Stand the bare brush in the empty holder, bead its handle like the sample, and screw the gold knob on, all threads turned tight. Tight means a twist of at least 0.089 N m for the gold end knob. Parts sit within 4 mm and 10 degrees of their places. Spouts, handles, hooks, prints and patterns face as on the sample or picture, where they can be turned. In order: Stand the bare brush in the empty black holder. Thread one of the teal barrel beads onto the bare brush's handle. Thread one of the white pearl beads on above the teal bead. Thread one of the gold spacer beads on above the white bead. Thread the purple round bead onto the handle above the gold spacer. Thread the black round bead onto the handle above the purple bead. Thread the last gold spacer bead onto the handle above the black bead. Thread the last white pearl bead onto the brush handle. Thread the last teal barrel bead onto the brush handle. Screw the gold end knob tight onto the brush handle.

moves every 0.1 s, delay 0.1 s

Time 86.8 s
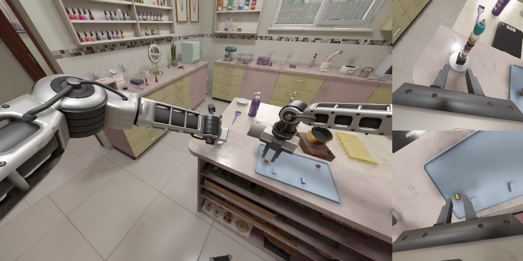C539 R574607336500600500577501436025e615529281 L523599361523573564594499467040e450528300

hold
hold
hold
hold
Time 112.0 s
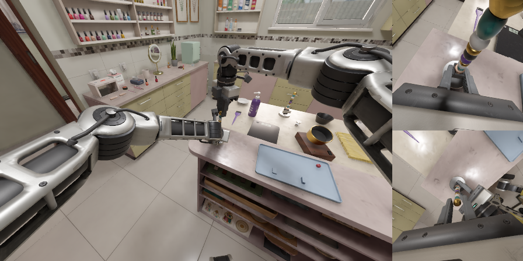C539 R527575369500600500552500415023e568519310 L528607371525570567594500465024e458540299

R499500500500445500500
R500500500500445500500
R500501500500445500500
R500500500500447500500
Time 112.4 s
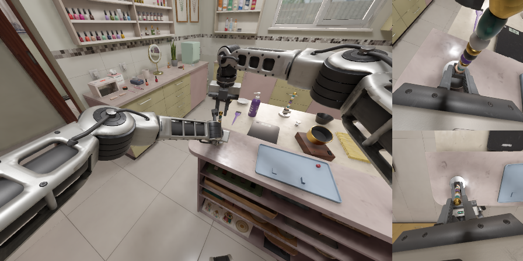C539 R527575370500600500598500481023e568519310 L528608371525570567594500465024e458540299

R500500500500464500500
R500500500500485500500
hold
R500500500500500500489
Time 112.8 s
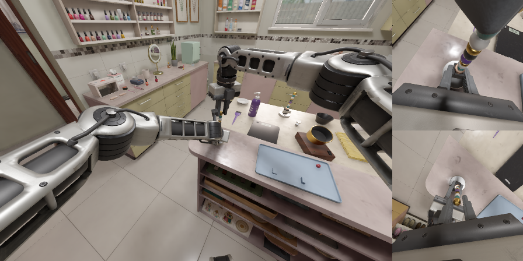C539 R527575369500600500594500534023e568520310 L528608371525570567594500465024e458540299

hold
R500500500500502500500
R500500500500519500500
R500500500500541500500
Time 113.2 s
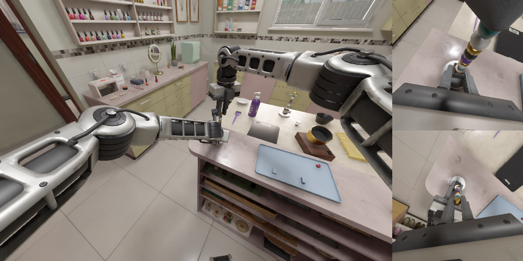C539 R527575369500600500594500533016e568520310 L528608371525570567594500465024e458540299

R500500500500552500500
R500500501500554500500
R500500501500555500500
R500500500500555500500e499494499
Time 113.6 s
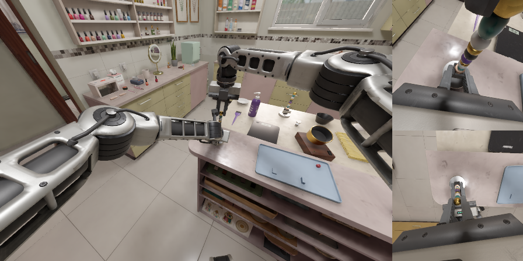C539 R527575369500600500593500464016e568520310 L528608371525570567594500465024e458540299

R500500500500555500500
R500500500500555500500
R500500500500555500500
R500500500500555500500
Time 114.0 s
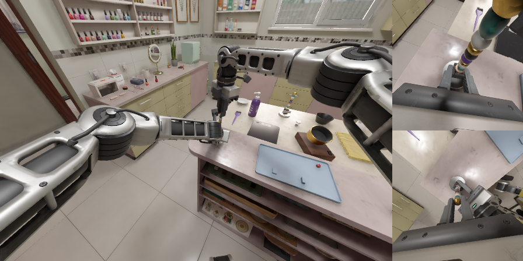C539 R527575370500600500536500407016e568518310 L528608371525570567594500465024e458540299

R500500500500555500500
R500500500500555499500
R500500500500555499500
R501500500500555500500e499494499
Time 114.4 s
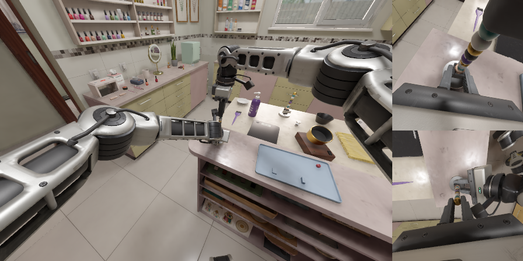C539 R527575369500600500455500411016e567517310 L528608371525570567594500465024e458540299

R501500500500555500500
R500500500500554499500
R500500500500554499500
R501500500500555499500
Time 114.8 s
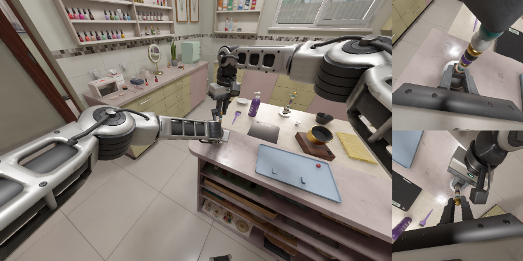C539 R527575369500600499404500472016e567515309 L528607371525570567594500465024e458540299

R501500500500555500500
R500500500500555500500
R500500500500555499500
R500500500500555499500e496493499
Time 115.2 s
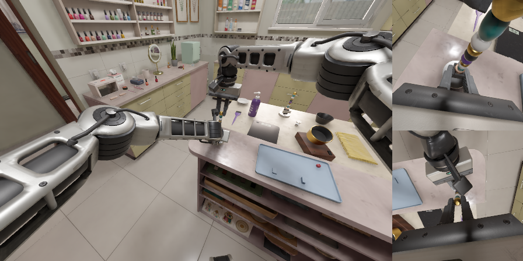C539 R528575369499600500415499552016e566514309 L528607371525570567594500465024e458540299

R500500500500555499500
R500500500500555500500
R500500500500555500500
R500500500500555500500
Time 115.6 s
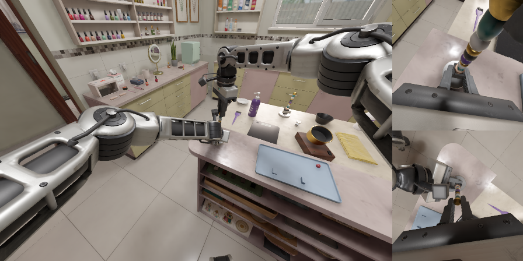C539 R527575369500600500482500598016e565512309 L528608371525570567594500465024e458540299

R500500500500555500500
R500500500500553500500
R500500501500536500500
R500500501500514500500
